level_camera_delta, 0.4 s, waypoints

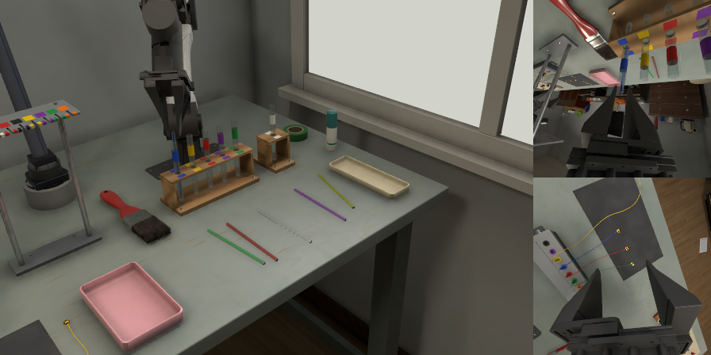R -510 466 487, 44 88 -16, 37 -34 -87, 75. L -193 420 918, 2 79 -61, 100 0 4, 18. Camera 1343, -2 50 87, 100 4 0

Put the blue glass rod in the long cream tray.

L500503498500500500497
